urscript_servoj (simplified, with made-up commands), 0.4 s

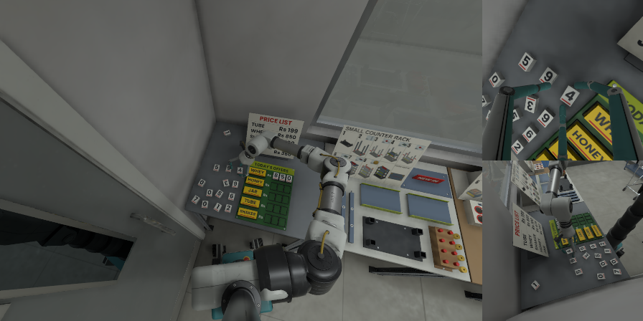R joints 69 37 -93 79 -92 56 -39, 561 -52 32, 6 32 -95, -18 -93 -32, 56, tips 0 -35 200, 30 17 200, -30 17 200. Torso joints 449. Base. Camera 44 -15 1154, 45 -5 -89, -12 -99 0
servoj([1.2022, 0.6388, -1.6263, 1.3817, -1.6129, 0.9793, -0.6813])
rq_move(173)
set_thumb([0.000, -0.035, 0.200])
set_index([0.030, 0.017, 0.200])
set_middle([-0.030, 0.017, 0.200])
set_torso([0.449])
set_base([0.000, 0.000, 0.0000])

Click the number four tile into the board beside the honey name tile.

servoj([1.1863, 0.6333, -1.6296, 1.3651, -1.6183, 0.9661, -0.6921])
rq_move(186)
set_thumb([0.000, -0.030, 0.200])
set_index([0.026, 0.014, 0.200])
set_middle([-0.025, 0.014, 0.200])
set_base([0.000, 0.000, 0.0002])
